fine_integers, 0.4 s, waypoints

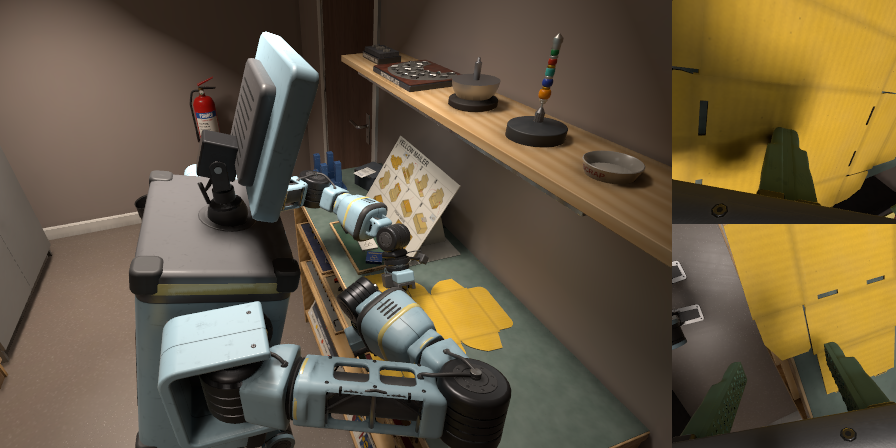R 329 -85 58, 27 -1 -96, 96 -3 27, 70. L 453 74 16, -1 -50 -87, -3 -87 50, 0. Base. Camera 79 -664 848, 21 81 -55, 96 -27 -3
32912,-8522,5848,21058,20347,2832,7000,45342,7358,1624,26197,-492,-12,0,0,0,0

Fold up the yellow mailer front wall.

33015,-8594,5856,21063,20349,2838,7000,44732,3392,1116,26230,-486,-85,0,-4,5,-2
